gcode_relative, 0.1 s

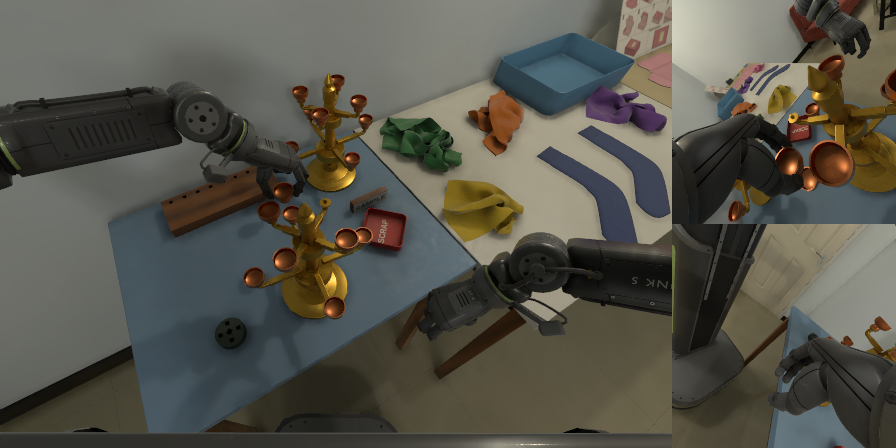R 293 -181 129, 0 0 -100, -26 97 0, 20, tips 13 23 105, 20 56 105, 5 56 106, -8 34 55, -18 33 50. L 508 94 243, -1 1 -100, -29 96 1, 32, tips 13 -15 105, 20 -59 106, 6 -60 105, -9 -35 48, -18 -34 43. Base. Head 0 54. Camera 127 0 676, 58 0 -81, 0 -100 0

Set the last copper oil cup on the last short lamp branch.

T1 G91 G1 X-0.1 Y-0.4 Z-0.1 A0.0 B0.0 C0.0 S20.7
T2 G91 G1 X-3.9 Y-15.7 Z11.9 A0.0 B0.0 C0.0 S17.2
